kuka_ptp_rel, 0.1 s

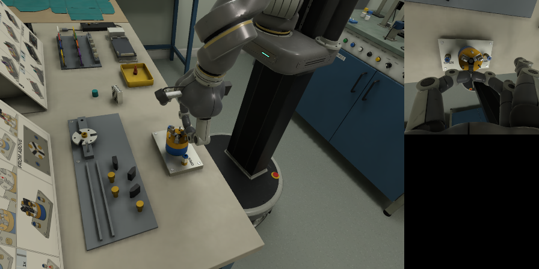R joints -44 36 -17 101 -18 60 114, 537 217 931, -1 -23 -97, -17 -96 23, 1, tips 0 -14 158, 30 100 174, 0 10 160, -30 94 176. Torso joints 774. Base. Camera 841 601 1357, -51 -55 -66, -81 56 16

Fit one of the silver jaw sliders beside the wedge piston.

PTP_REL {A1 0.85, A2 -0.64, A3 0.52, A4 0.93, A5 1.32, A6 -1.67, A7 -0.41}
GRIP(0.0)
